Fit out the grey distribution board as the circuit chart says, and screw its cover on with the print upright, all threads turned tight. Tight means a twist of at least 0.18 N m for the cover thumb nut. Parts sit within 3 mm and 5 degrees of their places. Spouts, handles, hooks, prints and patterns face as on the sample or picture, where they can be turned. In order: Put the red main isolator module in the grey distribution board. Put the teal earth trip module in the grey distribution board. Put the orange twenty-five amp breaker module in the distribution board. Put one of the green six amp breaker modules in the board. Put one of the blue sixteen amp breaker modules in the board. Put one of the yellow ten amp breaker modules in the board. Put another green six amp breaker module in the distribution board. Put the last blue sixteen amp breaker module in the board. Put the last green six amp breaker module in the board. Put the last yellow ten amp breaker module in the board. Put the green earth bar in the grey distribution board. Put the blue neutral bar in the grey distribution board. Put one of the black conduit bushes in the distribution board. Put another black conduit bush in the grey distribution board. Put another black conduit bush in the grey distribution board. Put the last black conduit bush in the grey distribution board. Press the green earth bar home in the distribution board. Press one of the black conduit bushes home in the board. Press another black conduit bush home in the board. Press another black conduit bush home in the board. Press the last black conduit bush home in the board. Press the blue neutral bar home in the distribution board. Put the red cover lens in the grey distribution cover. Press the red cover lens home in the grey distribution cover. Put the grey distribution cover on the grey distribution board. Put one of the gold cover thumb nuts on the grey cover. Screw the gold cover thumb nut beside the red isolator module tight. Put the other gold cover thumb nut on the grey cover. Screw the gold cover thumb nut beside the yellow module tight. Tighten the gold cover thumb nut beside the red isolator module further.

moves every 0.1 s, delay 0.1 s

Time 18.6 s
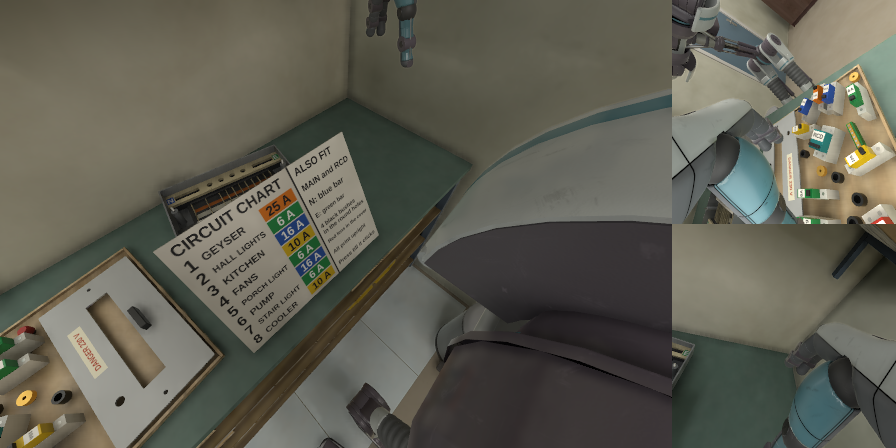C555 R542554386500600500477500597119t521486652i530630654m506630655e653510310 L328603255515592538407500536119t522514652i530370654m506370654e355541157 E456555

E646489
E632490
E608491
E576494
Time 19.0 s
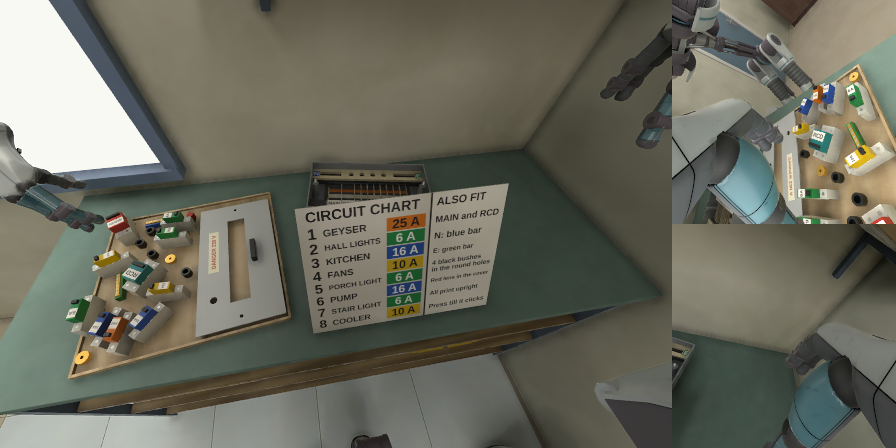C553 R625555332500600500538500593119t521486652i530630654m506630655e671511206 L375604350534592522445500583119t522514652i530370654m506370654e340542255 E491553

hold
hold
hold
hold
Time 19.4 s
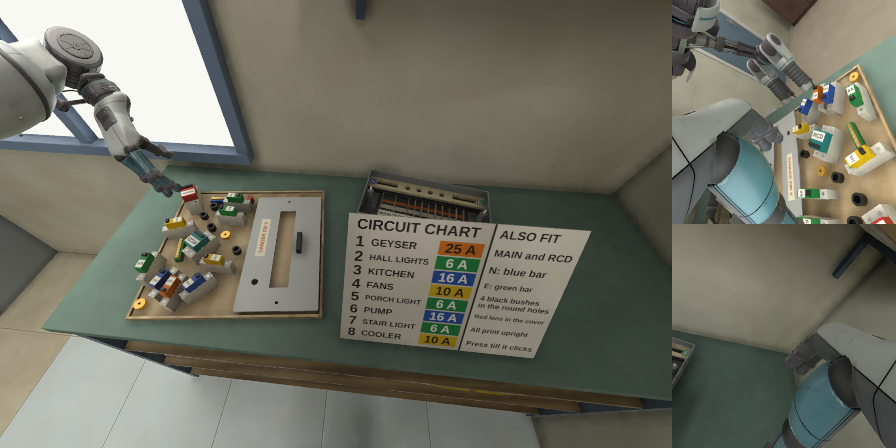C552 R643555306499600500555500583119t521486652i530630654m506630655e664512173 L402605372537592515462500593119t522514652i530370654m506370654e349542286 E503552

hold
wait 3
Li498500500m500515500
Li495500500m500548488
Li493500499m502568459
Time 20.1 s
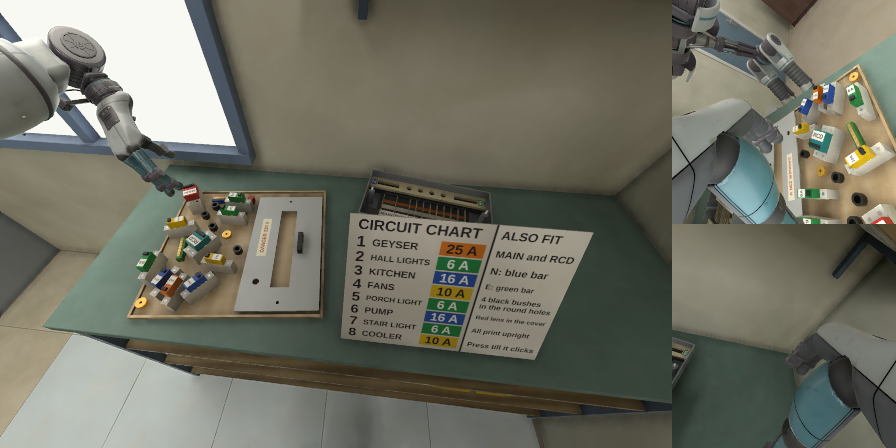C552 R643555305499600500556500583119t521486652i530630654m506630655e663512172 L402605373537592515463500593117t522514652i529370654m506381654e349542286 E503552

Li494500499m503553443
Lm503523456
Lm501505480
Lm500501494
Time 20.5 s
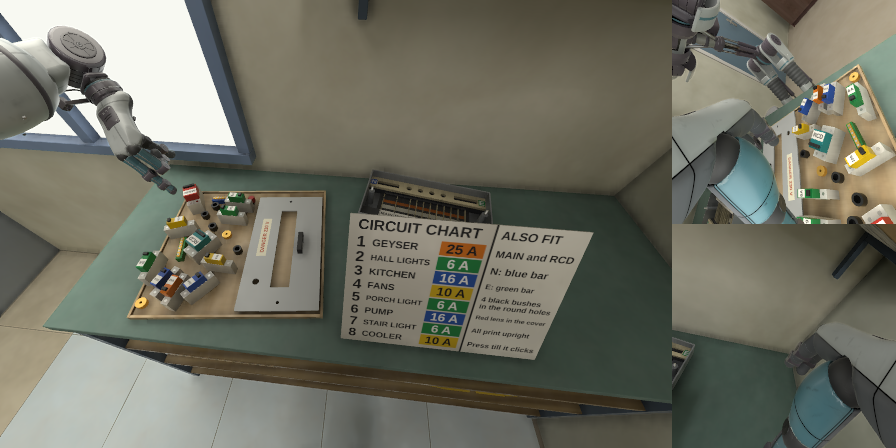C552 R643555305499600500556500583119t521486652i530630654m506630655e663512172 L402605373537592515463500593085t522514652i522371653m509445596e349542286 E503552

hold
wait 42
L499502501t500497501i500510502
L498507503t500493501i500514502
L493518512t500491501i500515501
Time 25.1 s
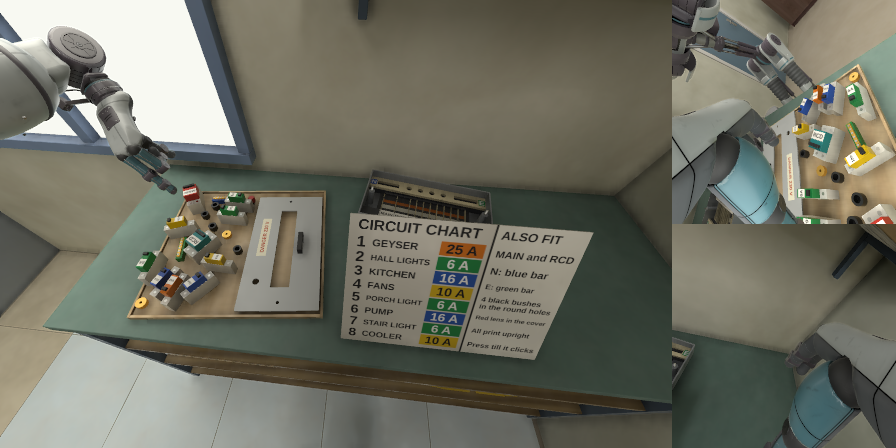C552 R643555305499600500556500583119t521486652i530630654m506630655e663512172 L402605373537592515463500593083t522513652i522374653m509446593e349542286 E503552

L488530521t500490500i500512500e513508518
L484539529501500499500t500490500i500510500e519512525
L482541533t500490500i500506500e524516529
L484537527t500490500i500504500e523516526
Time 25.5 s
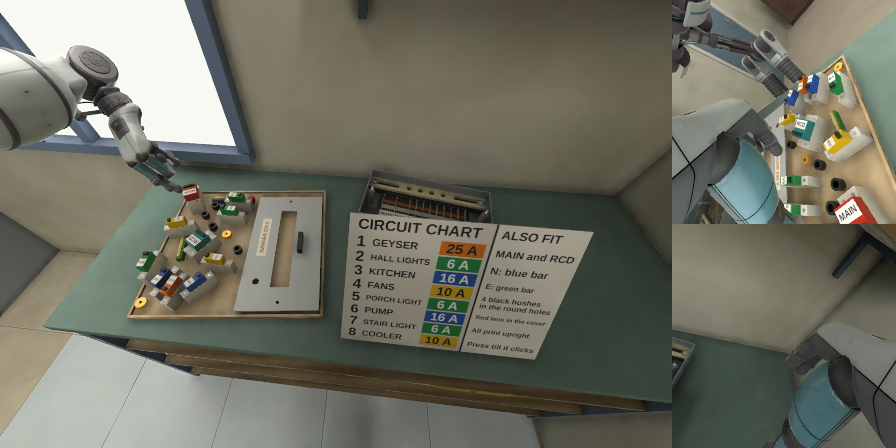C552 R643555305500600500556500583119t521486652i530630654m506630655e663512173 L398616381539591515463501593061t522500653i522392654m509446593e354546293 E503552

L488531519t500495500e519514519
L493519511t500495500e512508512
L498510504t500499500i500502500
Lt500493500i500507500m500500498
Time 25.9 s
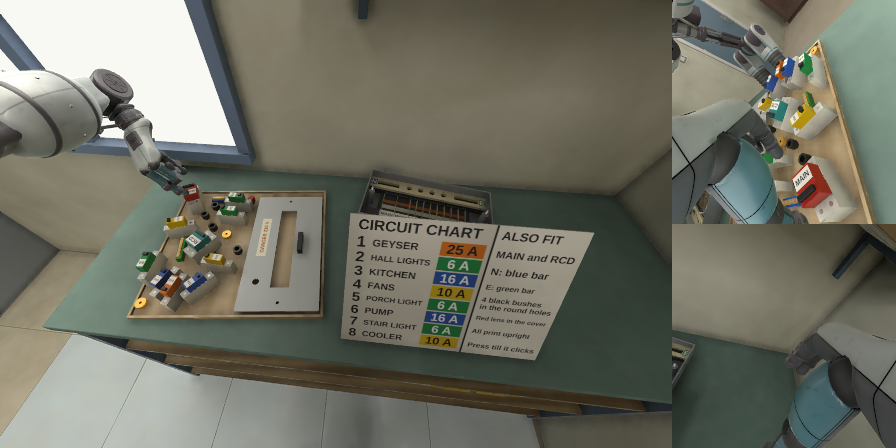C552 R643555305500600500556500583119t521486652i530630654m506630655e663512172 L393629390539591515463501593050t522491653i522396654m509446593e363552302 E503552

L500501500t500497500i499500500m500500499
Li500498500m500500501
Lm500500501
L500501500t499499500i500503500
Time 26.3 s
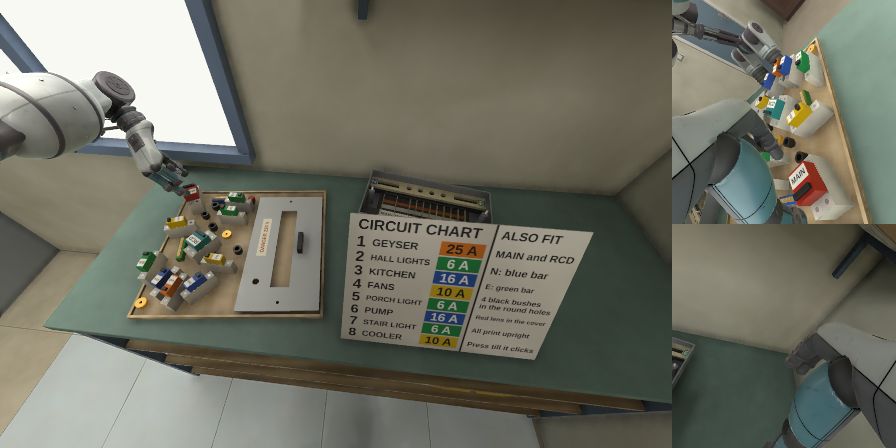C552 R643555305500600500556500583119t521486652i530630654m506630655e663512172 L392630390538591516463500593045t522487653i521397654m509446593e364552303 E503552

L500506500t500495500i500507500
L500513499t500492500i500510500
L500518500t500489500i501510500
L500518501499500501500t500489500i501510500
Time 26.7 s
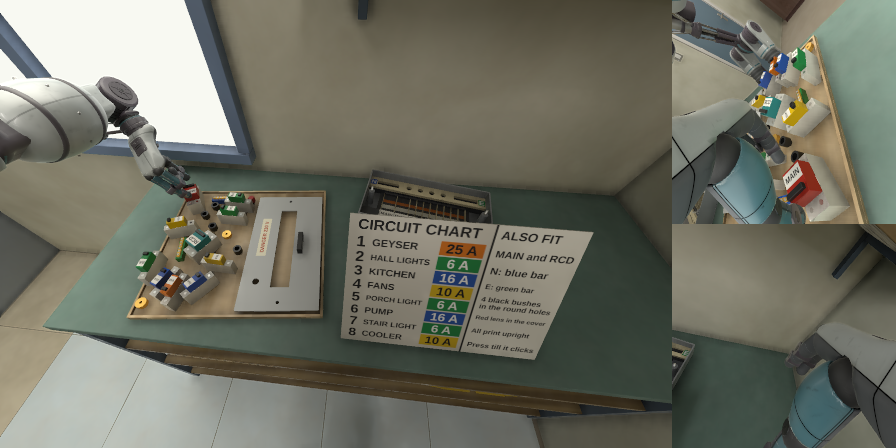C552 R643555305499600500556500583119t521486652i530630654m506630655e663512173 L392634390538591516463500593035t522481653i522405654m509446593e364554303 E503552

L500514500t499490500i500504500
L500509500500500500500t500498500
L499504500i500503500
Lt501495499i501510499m500500497
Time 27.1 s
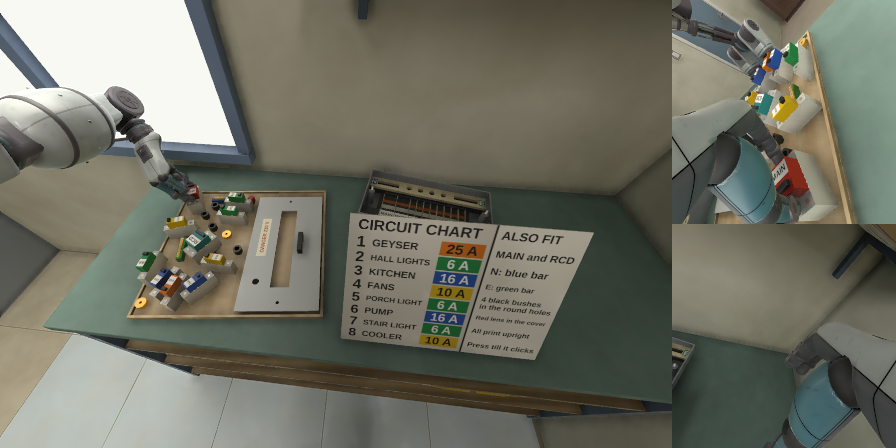C552 R643555305499600500556500583119t521486652i530630654m506630655e663512172 L392639390538591515463500593025t521474653i522410655m509446593e366557304 E503552

Lt501487497i502515497m500501496
Lt502485497i502515497m500500496
Lt502483497i503517497m500500496
Lm500500496
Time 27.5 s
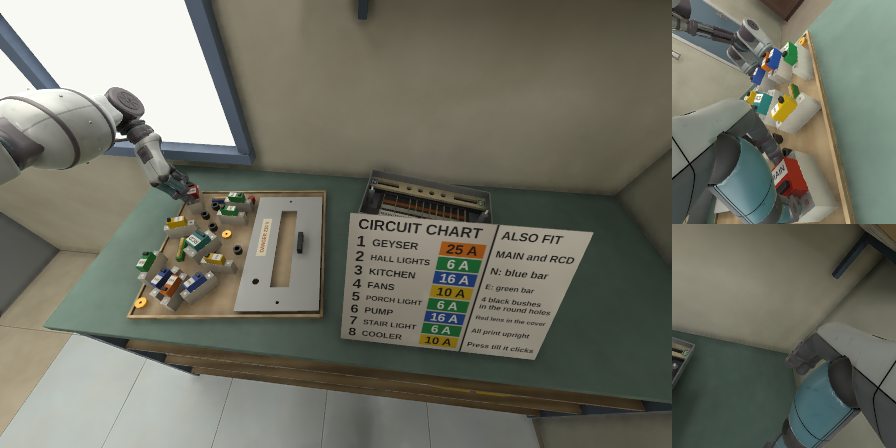C552 R643555305499600500556500583119t521486652i530630654m506630655e663512172 L392640390538591515463500593023t521473653i522413654m509446589e366557304 E503552

L500499500m500500496
L501495500i502516496m500500496
L504487500500499500500
L514471499500494500500m500500496e488484491
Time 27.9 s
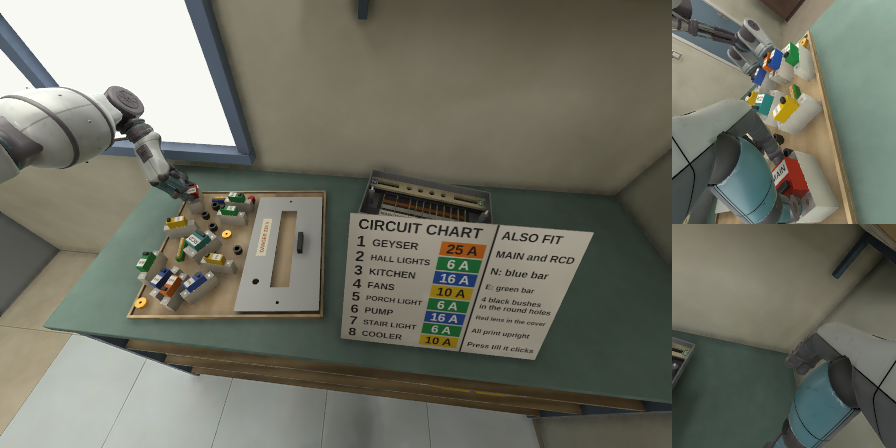C552 R643555305499600500556500583119t521486652i530630654m506630655e663512172 L393638390538591515463500593023t522473653i523414655m509446583e366557304 E503552

L527458498500488500500e481478483
L543451497501481500500e476479477
L555452496501475500500m500499498e476482475
L563459496500472499500e480485477
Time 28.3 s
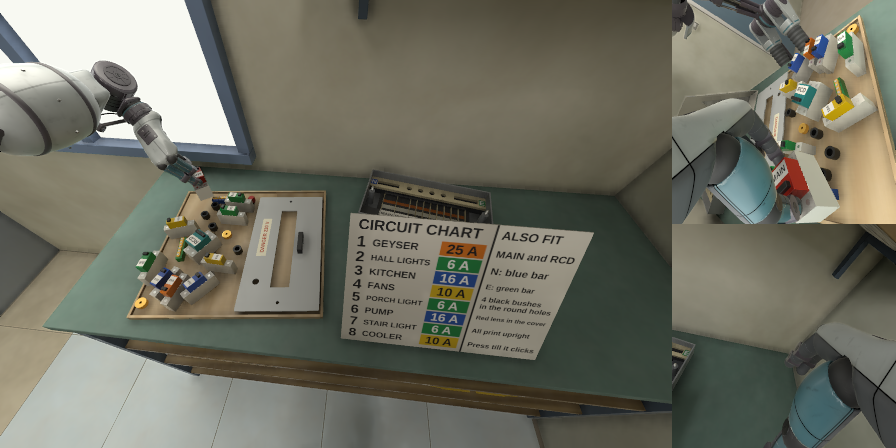C552 R643555305499600500556501583119t521486652i530630654m506630655e663512172 L407621390532592524443499582023t522473653i523414655m509446580e358549298 E503552

L567469497500470498500e485489481
L569483497500470498500e490493487
L569491498501470497500e495494494
L567498497501471497500e499494499
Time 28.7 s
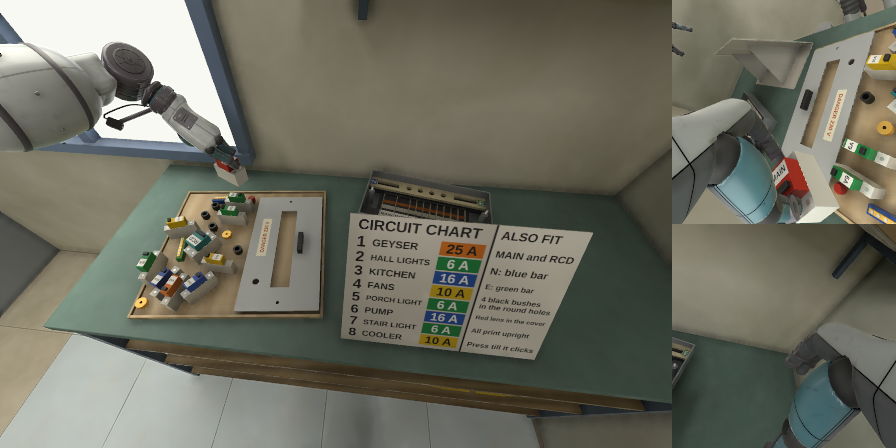C552 R643555305499600500556500583119t521486652i530630654m506630655e663512172 L434610389519592535413498550023t522473653i523414655m509445579e352544290 E503552

L564498498501473498500e505491507
L557498498501476498500e509488512
L550499498501479498500e511485514
L546499499501480499500
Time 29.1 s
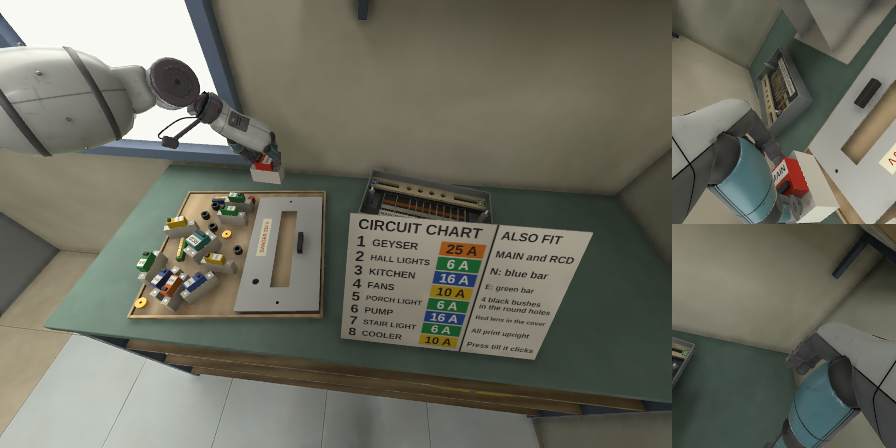C552 R643555305500600500556500583119t521486652i530630654m506630655e663512173 L459610388504592540401499513023t522473653i523414655m509445579e354539293 E503552

L543499499501481499500
L542499499501482499500
L542499499501483499500e522504523
L545499499501482499500e522523523
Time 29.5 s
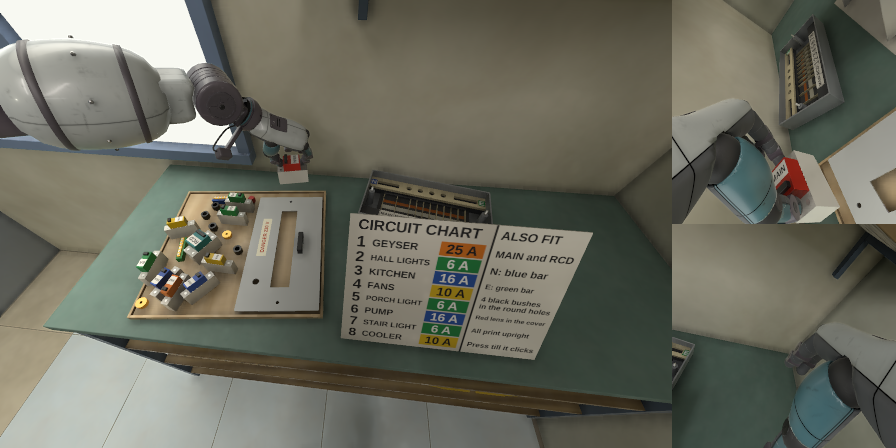C552 R643555305500600500556500583119t521486652i530630654m506630655e663512173 L477610387494592540401499485023t522473653i523414655m509445579e362533302 E503552

L550500499501479499500e531539528
L556498501501475499500e542546533
L563498501501472499500e557539540
L568499501501471500500e571525544
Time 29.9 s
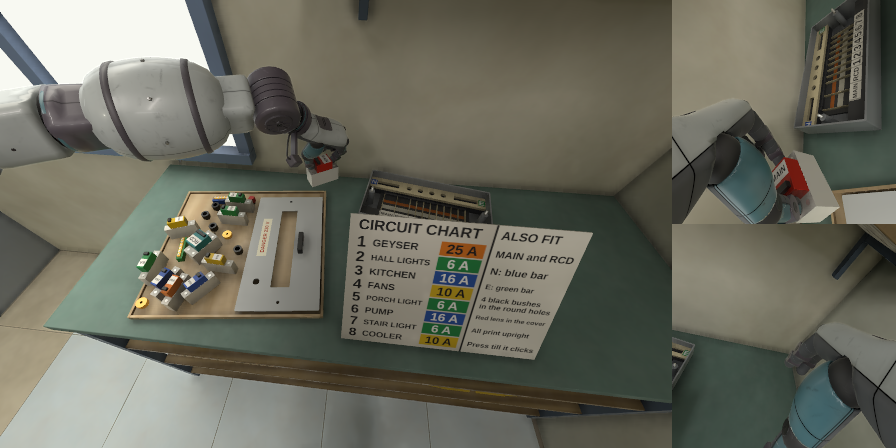C552 R643555305500600500556500583119t521486652i530630654m506630655e664512173 L499610386482592535411500454023t522473653i523414655m509445579e376546314 E503552

L569498501501471500500e581514542
L568499500502471500500e587509537
L566506500502471501500e590510530
L563515500501472501500e591514522
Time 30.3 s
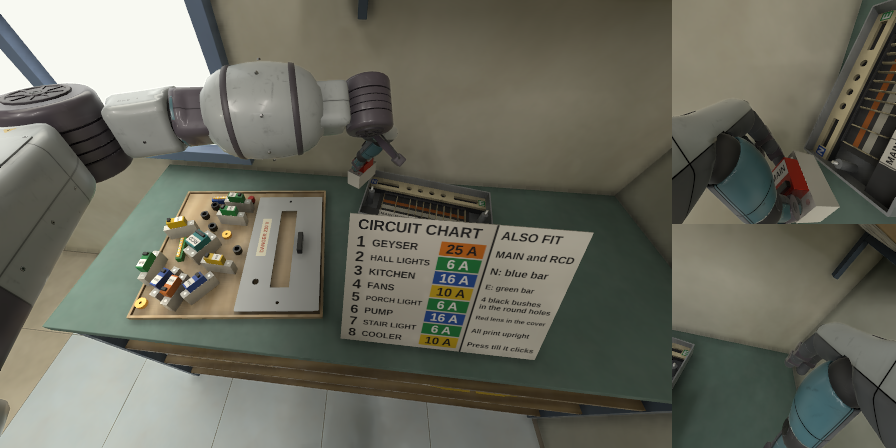C552 R643555305500600500556501583119t521486652i530630654m506630655e663512173 L526610385469592524439500421023t522473653i523414655m509445579e408554330 E503552

L553518500501477500500e578515512
L540520500501483500500e559514504
L523516500501490500500
L509510499501496500500
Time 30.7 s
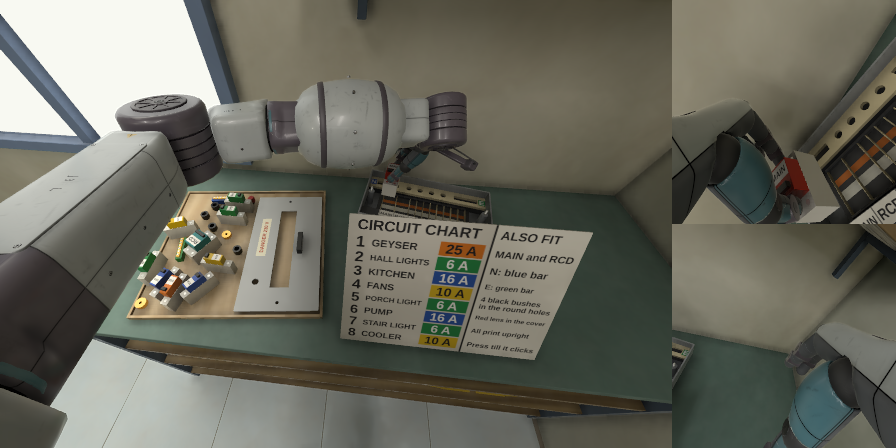C552 R643556305500600500556500583119t521486652i530630654m506630655e663512173 L546619385463592513466499406023t522473653i523414655m509445579e441560335 E503552

L501505499501499500500
hold
hold
hold
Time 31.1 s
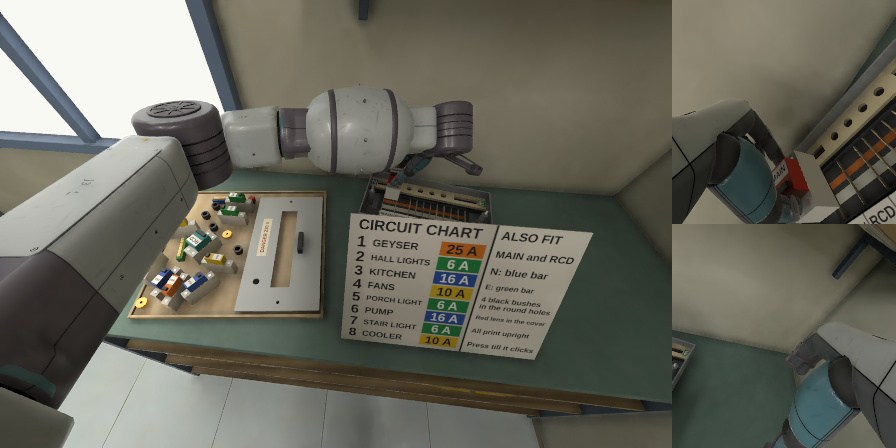C552 R643555305500600500556500583119t521486652i530630654m506630655e664512173 L547620385462592513468500405023t522474653i523414655m509445579e445562335 E503552

L501497500
L500494500
L500493501
L500494501500500501500
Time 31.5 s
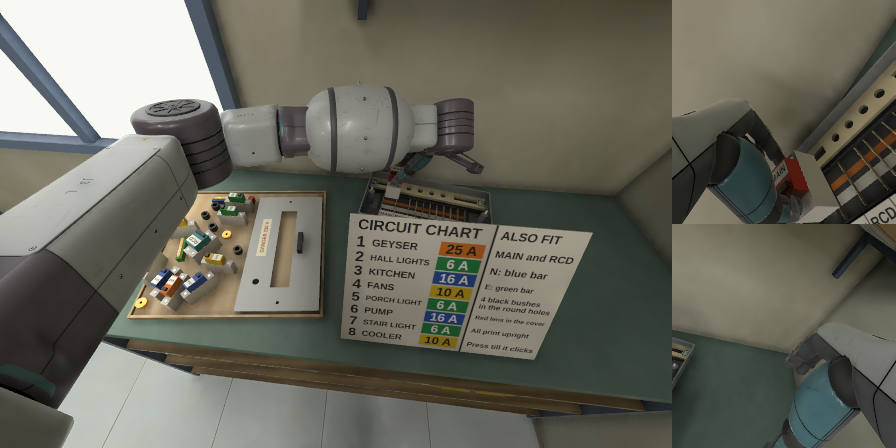C552 R643556305499600500556500583119t521486652i530630654m506630655e663512172 L547619385462592513468500405023t522474653i523414655m509445579e445561335 E503552

L500496502
L501499502
L500502501
L500506500500499501500
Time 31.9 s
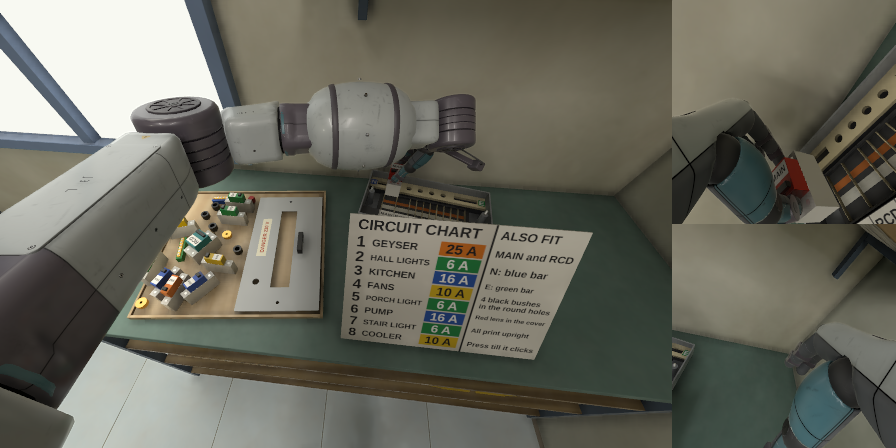C552 R643556305499600500556500583119t521486652i530630654m506630655e663512173 L547618386462591513468500405023t522473653i523414655m509445579e446561335 E503552

L500515500
L501523500500500500500
L500526500e500511498
L500523501e500510498
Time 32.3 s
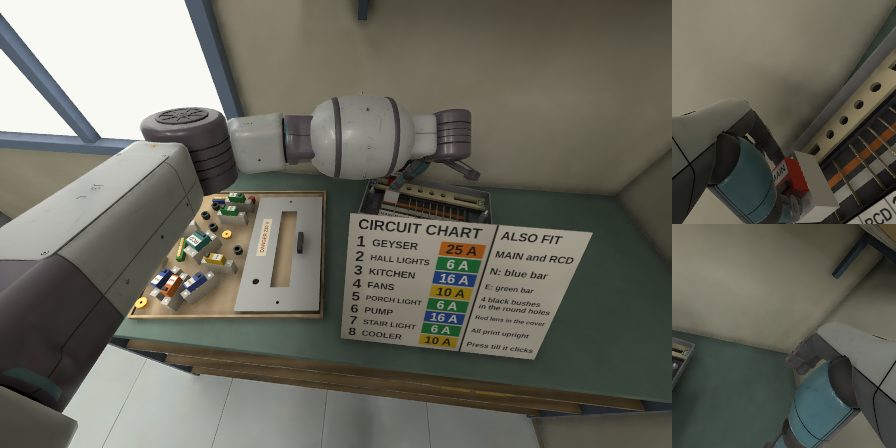C552 R643556305499600500556500583119t521486652i530630654m506630655e663512173 L547626386461591512469500405023t522473653i523414655m509445579e447564335 E503552

L500516500e501507499
L500510499
L500503500
hold
